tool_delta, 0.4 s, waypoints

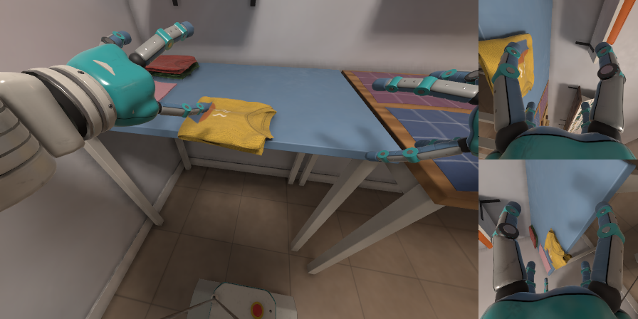R 251 129 213, -23 50 84, -59 61 -53, 126, tips 0 -73 123, 73 0 123, 0 72 123, -72 0 123. L -115 88 270, 24 14 96, -74 -61 27, 126, tips 0 72 123, 72 0 123, 0 -72 123, -72 0 123. Base. Head 9 46. Camera 1032, 0 72 70, 100 0 0

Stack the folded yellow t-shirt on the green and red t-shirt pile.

R500500500500500500500t500500500i500500500m500500500r500500500 L525512488495514511500i500500499m500500501r500500500 B500500500
